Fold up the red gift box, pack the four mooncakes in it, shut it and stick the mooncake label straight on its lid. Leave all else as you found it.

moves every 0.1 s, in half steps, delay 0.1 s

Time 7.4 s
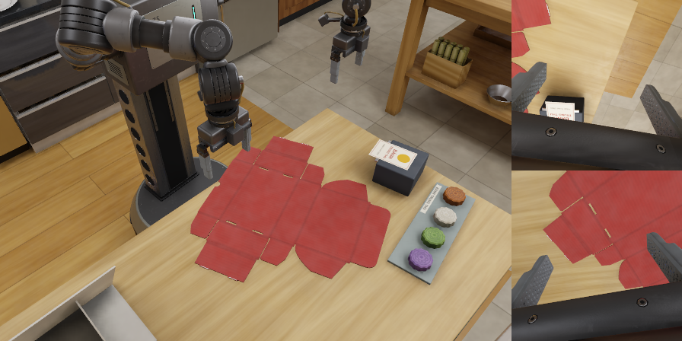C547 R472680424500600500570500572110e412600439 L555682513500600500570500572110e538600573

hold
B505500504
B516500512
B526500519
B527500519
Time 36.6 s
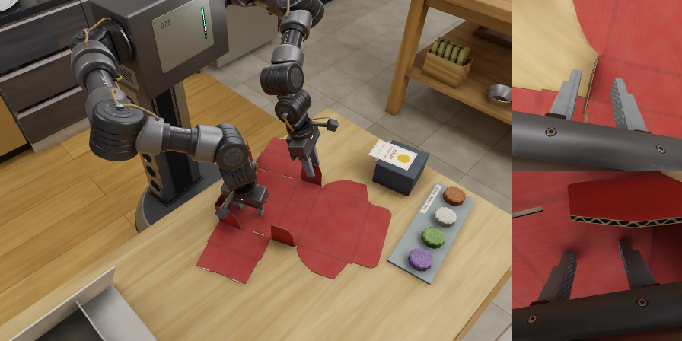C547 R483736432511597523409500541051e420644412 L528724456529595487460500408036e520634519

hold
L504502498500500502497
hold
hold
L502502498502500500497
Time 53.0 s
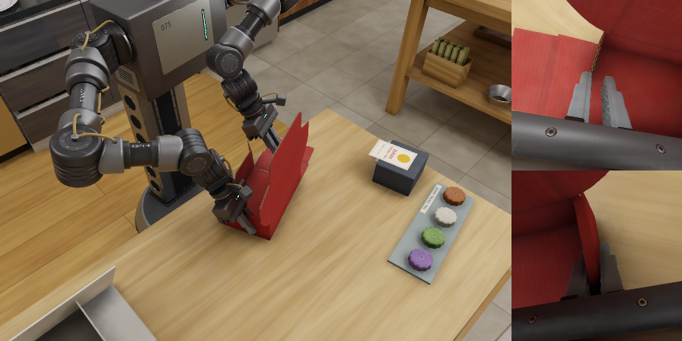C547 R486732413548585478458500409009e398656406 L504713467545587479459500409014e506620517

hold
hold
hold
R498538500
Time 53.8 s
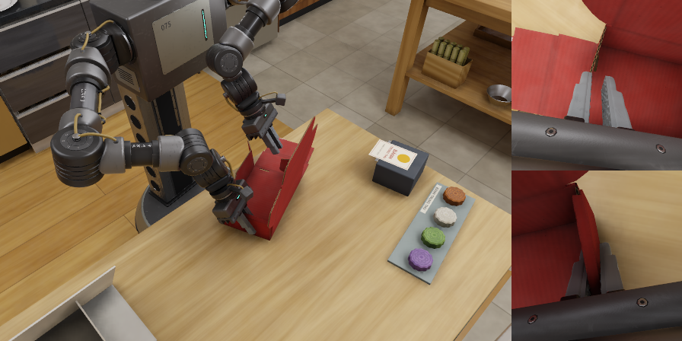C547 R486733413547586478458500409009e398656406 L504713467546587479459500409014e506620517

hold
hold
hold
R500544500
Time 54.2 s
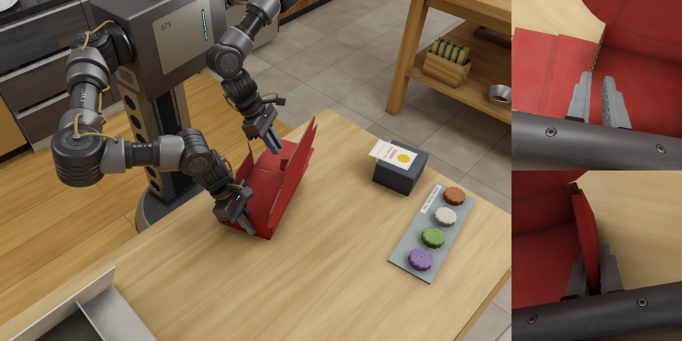C547 R486733413547586478458500409009e398656406 L504713467546587479459500409014e506620517

R500546500
hold
R500546498
hold
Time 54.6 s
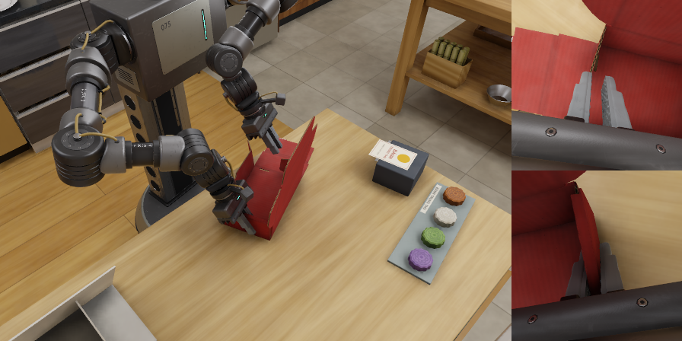C547 R486733413546586478458500409010e399656406 L503713467546587479459500409014e506620517

hold
hold
hold
hold
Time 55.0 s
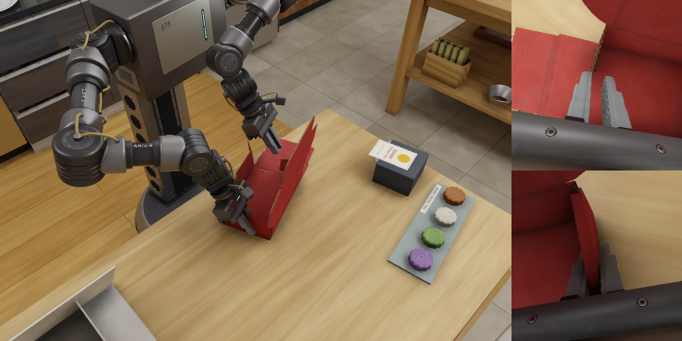C547 R486733413546586478458500409009e399656406 L503713467546587479459500409014e506620517

R500534498497498494490
R500524498
R500514498
R500502498
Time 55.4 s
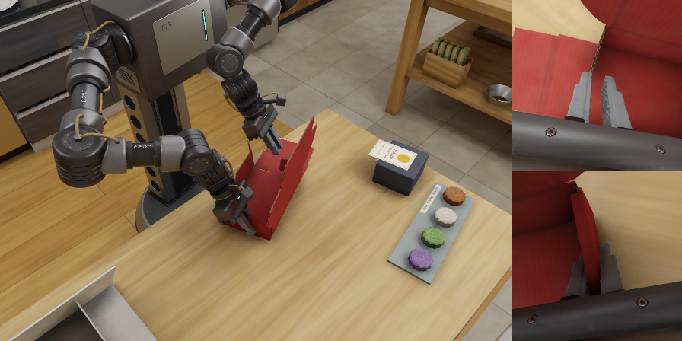C547 R486734413546586478458500409009e399656406 L504714466545587479459500409014e506620517

R502496498
R502490498
R500490500500500498500
R500490502 L500500500
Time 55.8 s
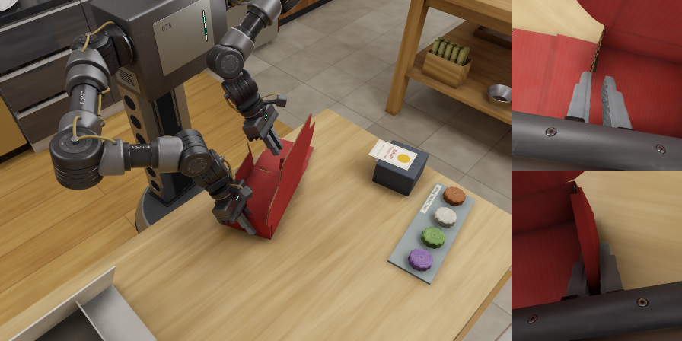C547 R486732413548585478459500409009e397656406 L504714466545587480459500409014e506620517

R500492502
hold
R500496500
R500496500
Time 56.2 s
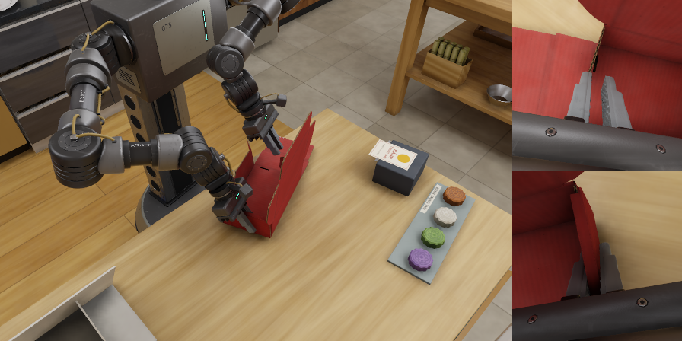C547 R486731413548585478459500409009e397655406 L504713466545587480459500409014e506620517

R500496500
R500496500
hold
hold
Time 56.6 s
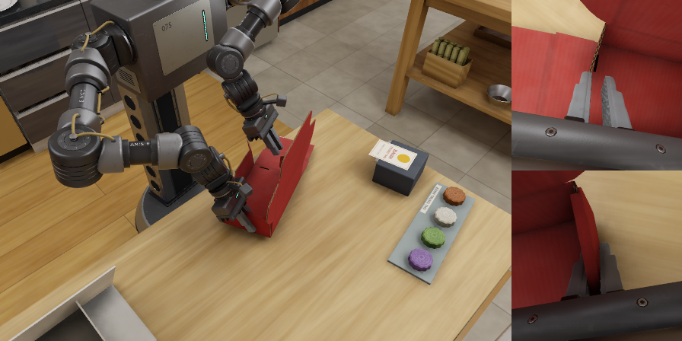C547 R486730413548585478458500409009e397655406 L504713466545587480459500409014e506620517

hold
R500510502500500500507
R500518502
R498524502
R500522500
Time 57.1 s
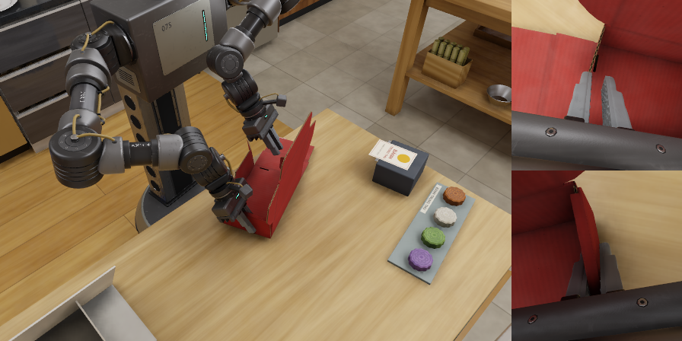C547 R486732413547585478458500409009e398656406 L504713466545587479459500409014e506620517

R498526500
R500530500
R498530500
hold
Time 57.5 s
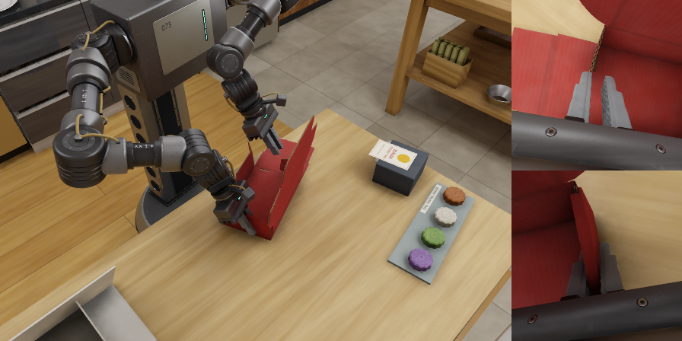C547 R486734413545587479458500409010e399656406 L504713466545587479459500409014e506620517

hold
hold
hold
hold
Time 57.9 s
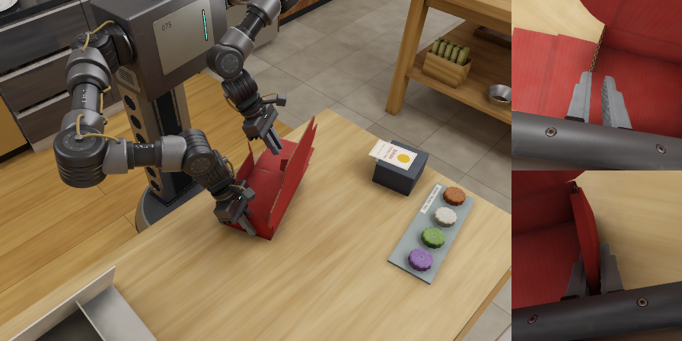C547 R486734413545587479458500409009e399657406 L504713466545587479459500409014e506620517

R498530500
R498534500
hold
hold
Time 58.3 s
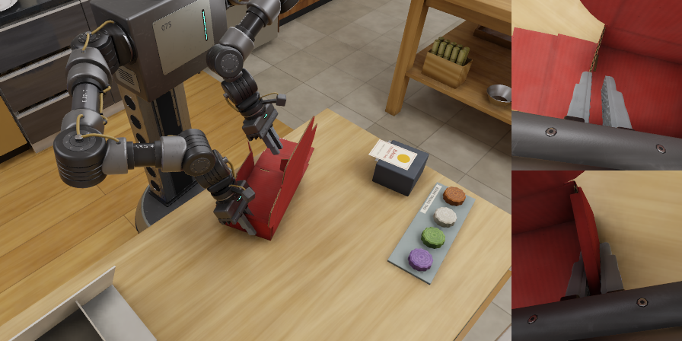C547 R486734413545587479458500409010e399657406 L504713466545587479459500409014e506620517

hold
R498528498497498492510 L479502514501502510500
R500520498497498492504 L453502533500502520500
R502514498 L422502559499504532500
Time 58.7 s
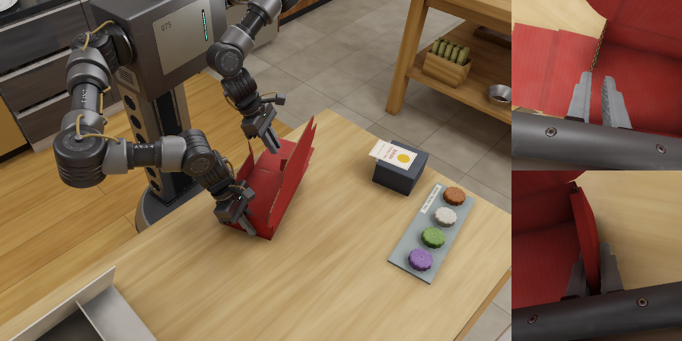C547 R486734413545587479458500409017e399657406 L500713470540589479458497409014e509619518

R504506498497498492500 L401502575499504542500
R506498495 L396508580499504546500e560506534
R508494495497498492500 L405520573499504546500e563524529
L439552551501504544500e573562526
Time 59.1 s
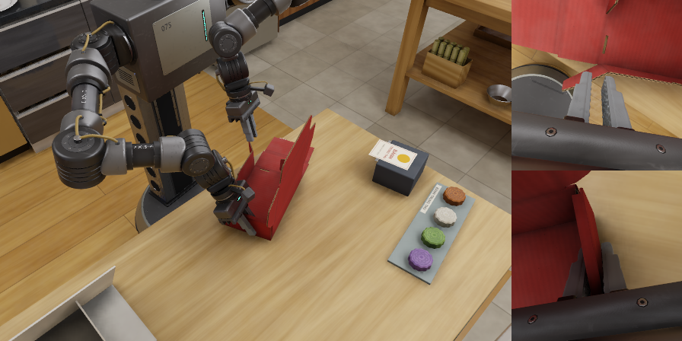C547 R486733413546586479459500409013e399657406 L483714482517596477458486410014e517619523

R504500498 L481576526500504540500e584592531
L528572501501502528500
L563546487
L573522484500500504500
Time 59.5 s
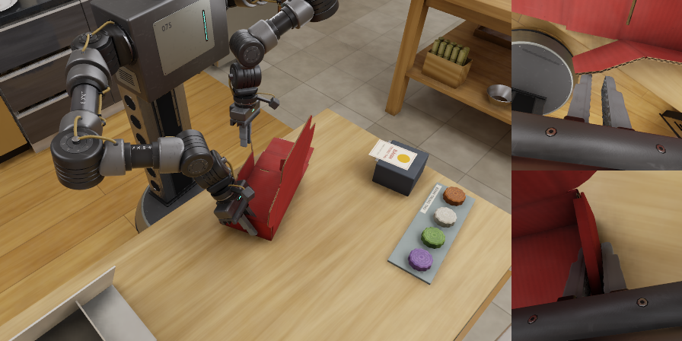C547 R487732412548585479459500409013e398657406 L483727486494597477461476411014e534634531

L563508485
L556502478
L553500466
L541500447
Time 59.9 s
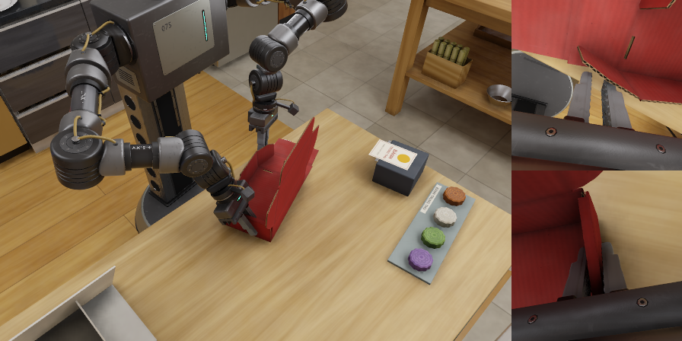C547 R487732412548585479459500409014e398657406 L494728482494597477461476411014e539636536

L527500435
L509500433
L496502440
L478502446
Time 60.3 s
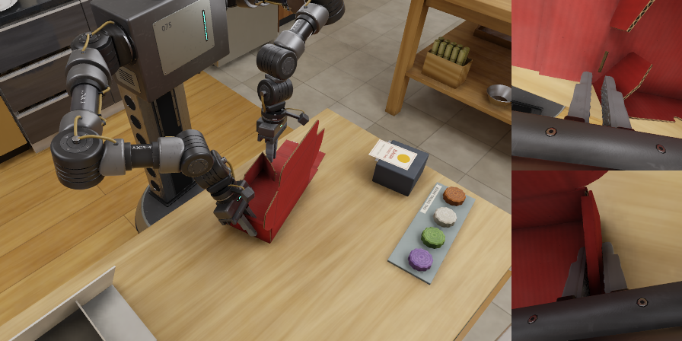C547 R487732412548585478459500409014e398657406 L498728471494597477461477411013e537637533

L463502454e460500462
L450500465
R500502500 L449498475
L462500488
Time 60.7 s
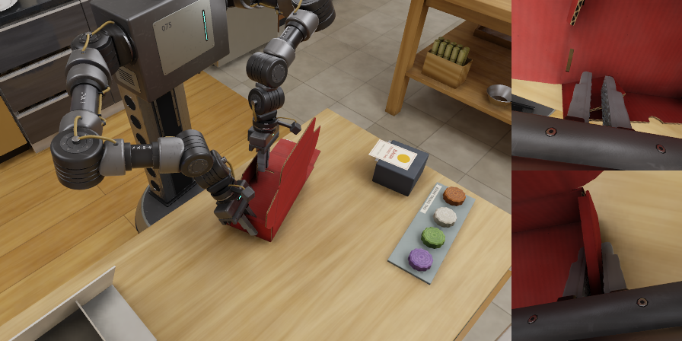C547 R487732412548585479460500409013e398657406 L491728463494597477461477411014e529638526

L487498495
L515492506
L534480516
L546460531
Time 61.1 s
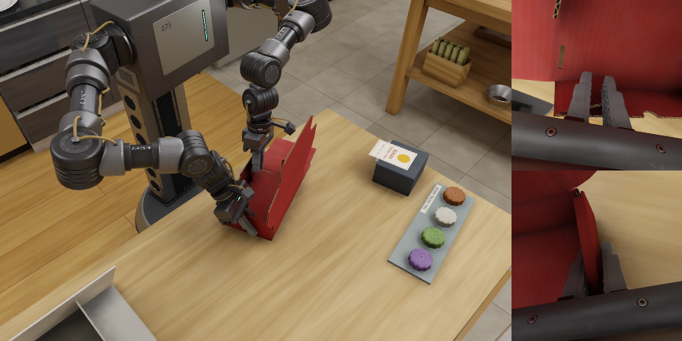C547 R487733412548585479460500409014e398657406 L490727462494597477461476411014e527637524

L549444541
L539442540
L524454534
L510474519
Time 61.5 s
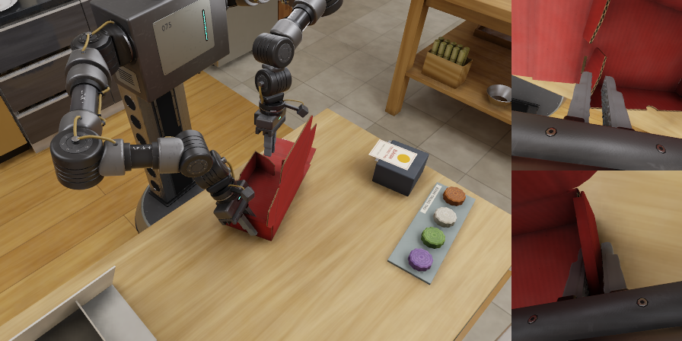C547 R487733412548585479460500408013e398657406 L498717470494597476461476411014e535631533

hold
hold
hold
hold
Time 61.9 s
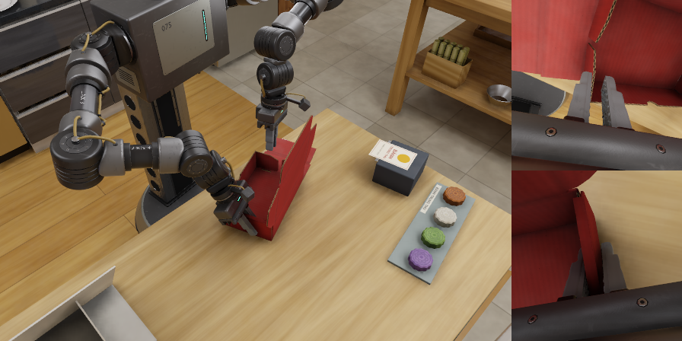C547 R487733412548585479460500409014e398657406 L498715471494597477461476411014e536628535

hold
L498498502
hold
hold
hold
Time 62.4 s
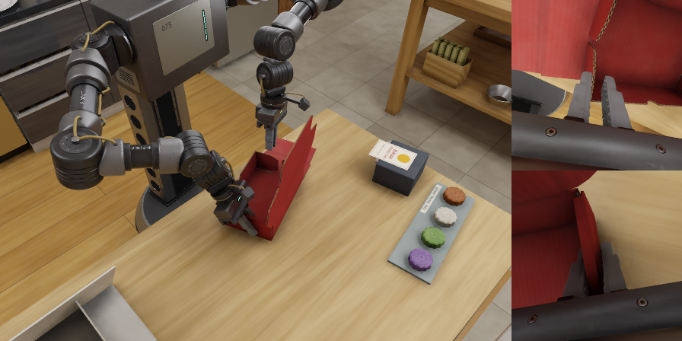C547 R487733412548585479460500408013e398657406 L498714471494597477461476411014e536628535

L518502522504500500537
L540504550508500499500e524488534
L565510582514502497500
L577518602517502494500
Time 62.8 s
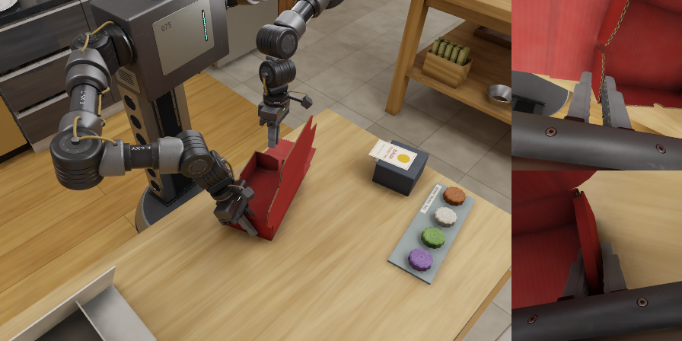C547 R487733412548585479460500409014e398657406 L503715477494598480461479410014e540626541

L579536614521502494500
L573554615522500496500
L564564608522500496500
L552564593518500496500e530528539
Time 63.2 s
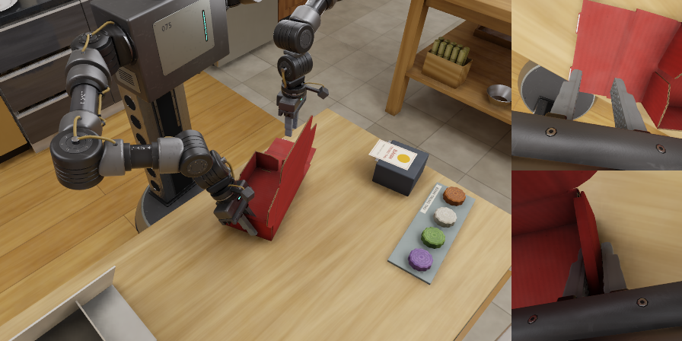C547 R487733412548585479460500408013e398657406 L516721496498600492459491409042e548628550

L532564557512502497500
L513562525
L500548500
L497530492
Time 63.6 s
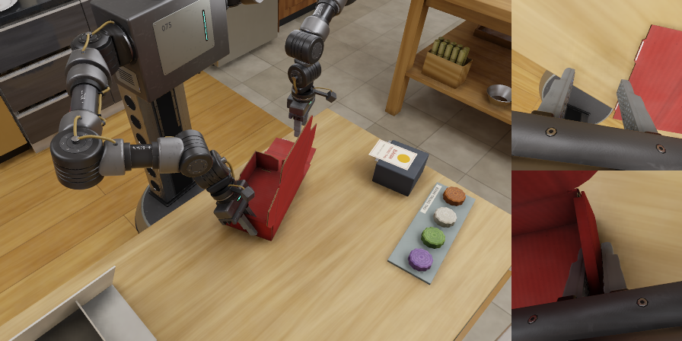C547 R487733412548585479460500408013e398657406 L523734509499600500459500409051e552635555

L497512490
L495504488
L495502487
L492502485
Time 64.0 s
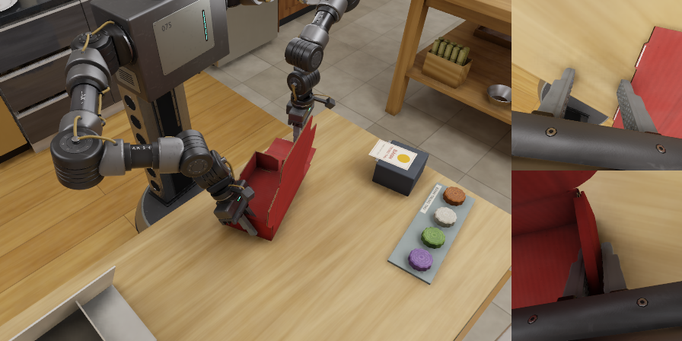C547 R487733412548585479460500409013e398657406 L523737507500600500459500409050e551638552

L492502483
L492500483
L492496485
L495488487
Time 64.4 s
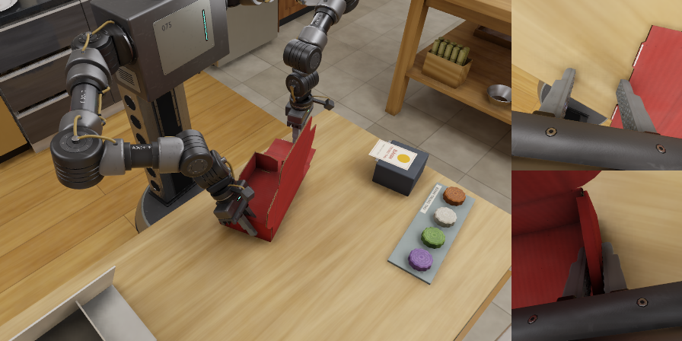C547 R487732412548585478459500409014e397657406 L522737506500600501459501409049e550638550

L495474487
L495462487
L490450479
L490448479
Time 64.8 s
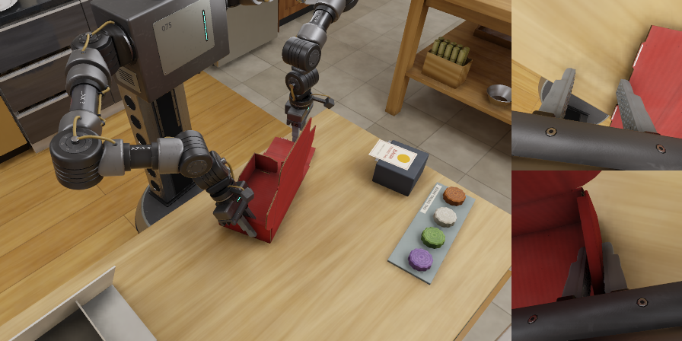C547 R487733411548585478459500409014e397657406 L522733505500600501458501409049e550636550

L500466502
L514496533e518490536
L518536536
L513560523
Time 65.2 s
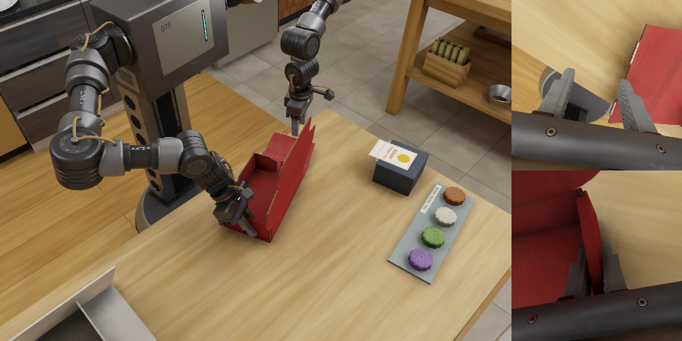C547 R487733412548585479459500409014e398657406 L522728507500600500458500409051e551632554

L502556504
L497534492
L492512485
L490502483498500500500
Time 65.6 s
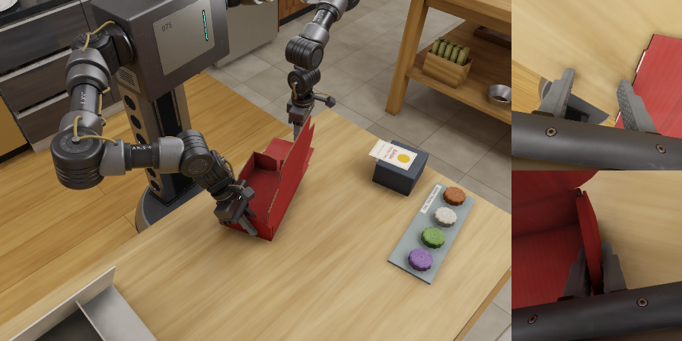C547 R487733412548585479459500409013e398657406 L523737508499600500459500409051e551638552

L492496485488500503500
L495492487479500508500
L495490487467500516500
L492488485464500518500
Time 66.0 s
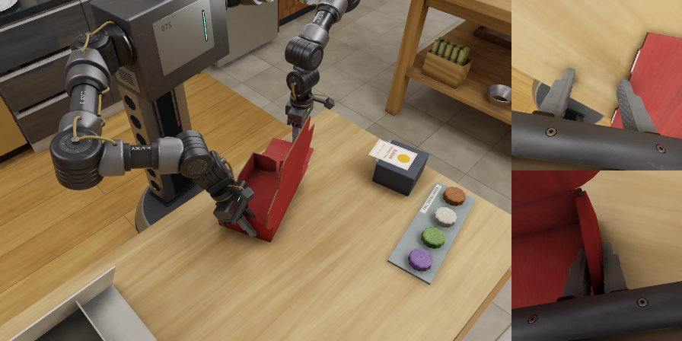C547 R487733411548585479459500409014e398657406 L522737506498600494459494409050e553639555

L489484477460500516500
L487482469459498514500
L484474463461498510500e518522556
L481468458466496506500
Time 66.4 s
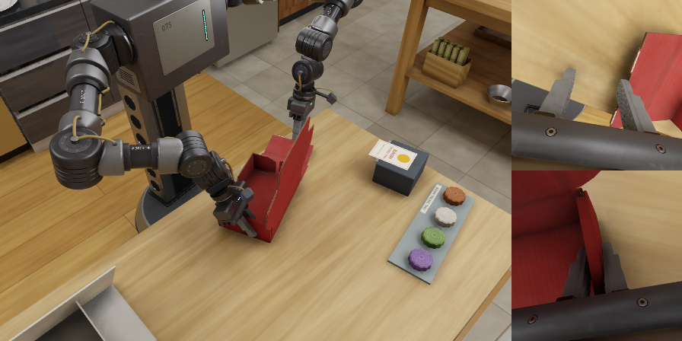C547 R486733411548585478459500409015e397657406 L521734503488595471461469413049e560644571

L479462456476496499500
L479460454487494491500
L479452456496492484500
L477440450501490476500
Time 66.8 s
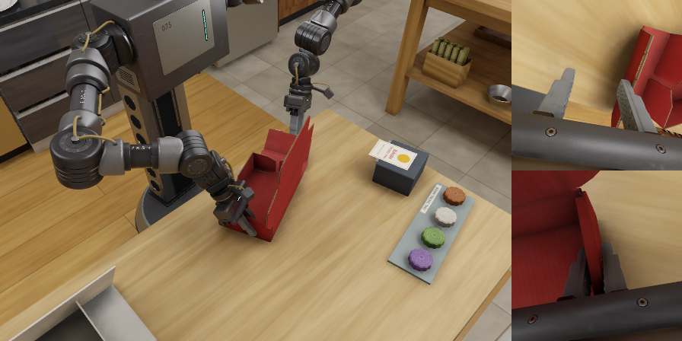C547 R487733412548585479459500409014e397657406 L517726495491589455463455419050e559641569

L474438442507490469500
L471442433510490465500e405404361
L471452421510490463500e386416359
L477464414508490465500e382442372
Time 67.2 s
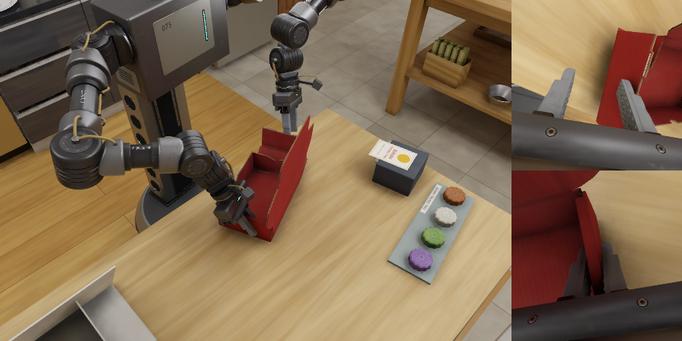C547 R487733412548585479460500409014e397657406 L513716486509590458461464415050e549628552

L483486415499490470500e396476394
L488506425491492475500
L491524437490494479500
L494532448492494483500
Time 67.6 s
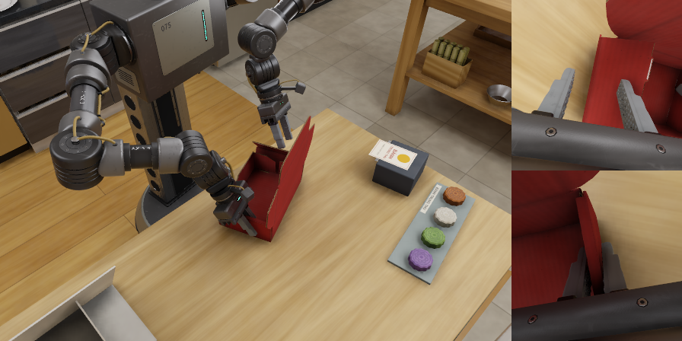C547 R487733412548585479459500409014e398657406 L509712469531586459460473412051e526622528

L500538464500496486500
L508542481509498487500
L516548498521500486500
L519550508531500485500
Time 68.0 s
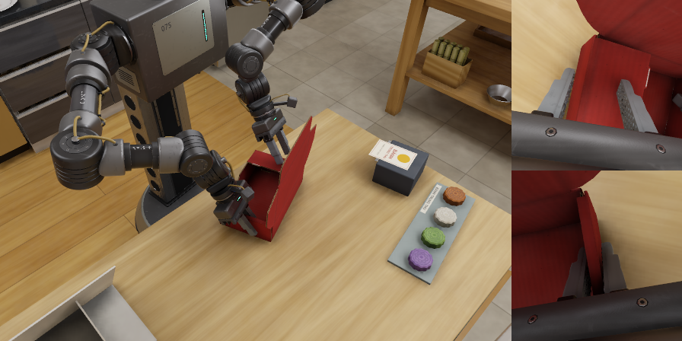C547 R487732412548585479459500409014e398657406 L509719462540583461460478411051e518628520

L513550507529500487500
L504544500521500492500
L500542496513500495500
L500536496512500495500
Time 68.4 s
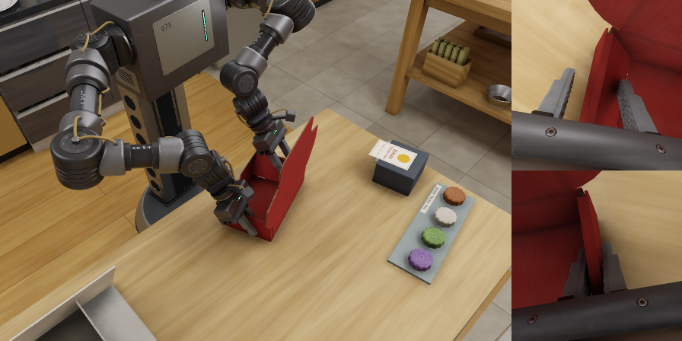C547 R487733412548585479459500409014e398657406 L510728463546585474458495409051e512635515

L500524498
hold
hold
hold
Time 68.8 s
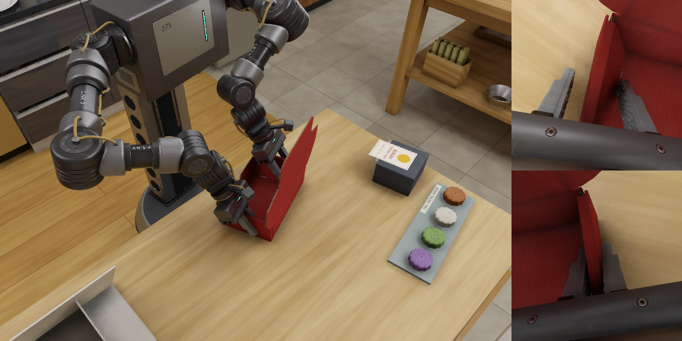C547 R487733412548585479459500409014e398657406 L510732462548585478458500409051e509637513

L502500504502498500460
L503500506502498500460
L503500506500500500460
L505498506500500500468
R502500500500500500500 L500500500500500500500
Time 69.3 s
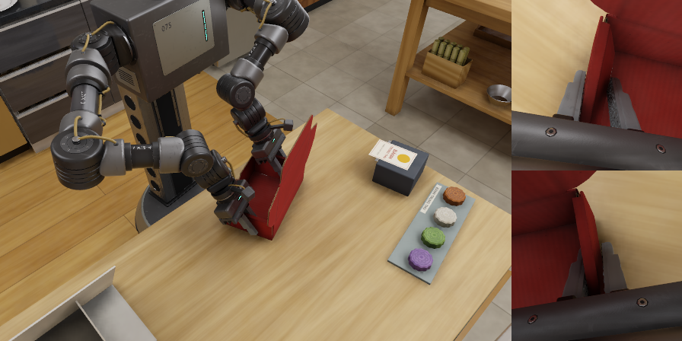C547 R487732413548585479459501409014e398657406 L510732462548585477459499409024e510637513

hold
hold
hold
hold
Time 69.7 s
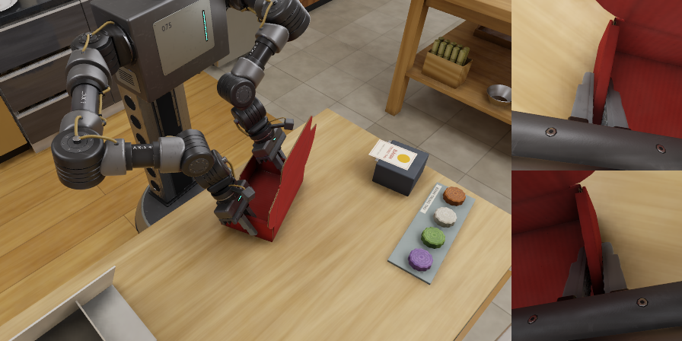C547 R487733412547585479459500409014e398657406 L510731463548585478459500409009e510637513

R504498500500500498500 L498508496498500500507
R504498496500500496500 L498516496
L500524496
L500530496500502500500
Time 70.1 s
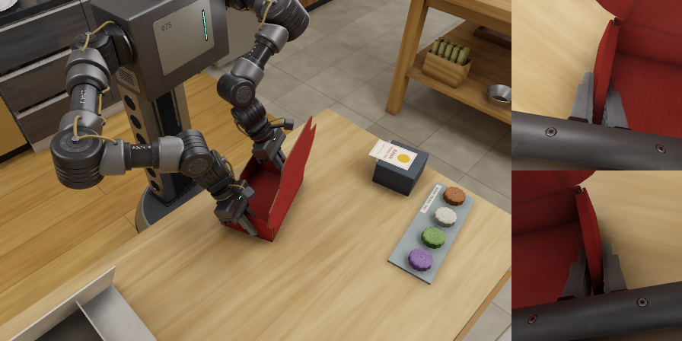C547 R487732412549585479459500409014e397657406 L510732463549585478459500409010e510638513

R504502498 L500534496
L502534496
L502534496
R504504498500500500500
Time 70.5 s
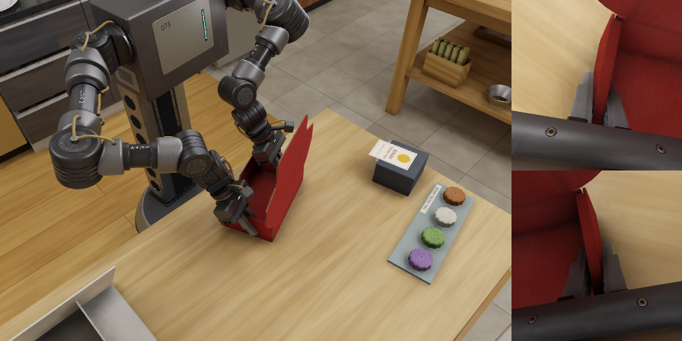C547 R487732412549584478459500409014e397657406 L510733463547586479459500409010e510639513

R504504498
hold
hold
L504504498500500500500
hold
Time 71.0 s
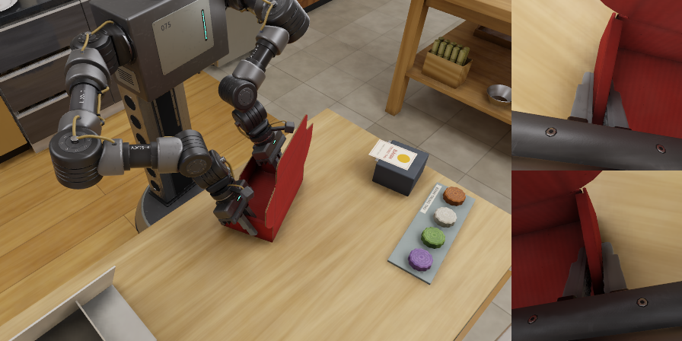C547 R487732412549584478459500409014e397657406 L510734463546586479459500409009e510639513

hold
hold
hold
L500500500500500500500
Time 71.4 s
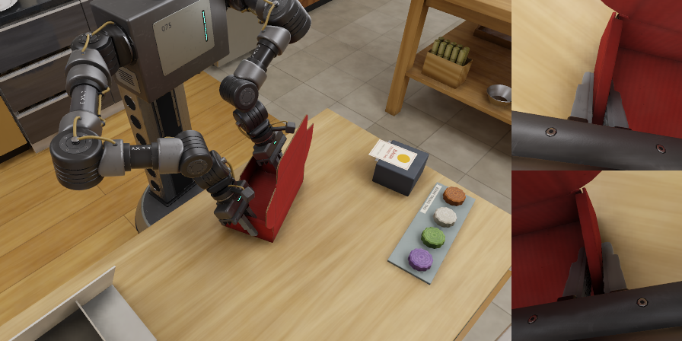C547 R487732412549585478459500409014e398657406 L510734463545587480459500409009e511639514

hold
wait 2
R500500498500500500494 L500500500500500500540
L500498500500500498540
R500500496 L496486500495502492540
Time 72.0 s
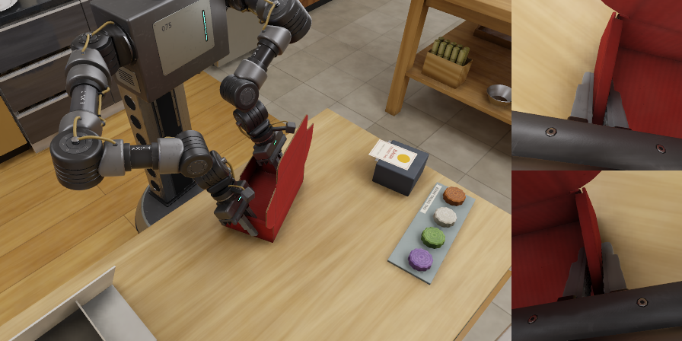C547 R487732411549585479459501409013e398657406 L510734463545587480459500409009e511639514

L490466501495502492540
L481426506497502494540e483438506
L484394516498502498540e484400520
R500504500500500500497 L511400531500502500540e510400537
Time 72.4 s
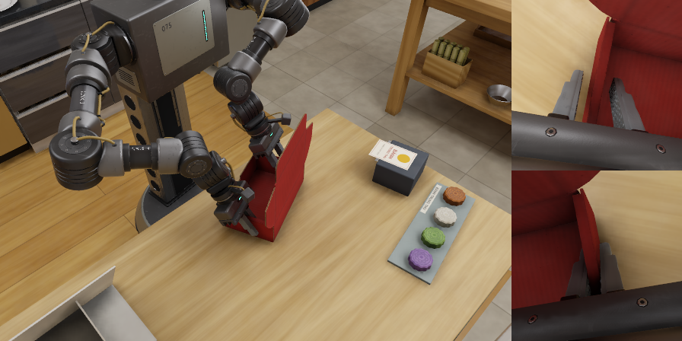C547 R488732411549585479459501409009e397657406 L507721464548585478458500409047e508628515

R500498502 L546428549500502502531e540418554
R500480502 L583468565502504502500e576450566
R498458500500506498500 L607494575502506504500e597472578
R486452500500526498500 L619508582502506504500
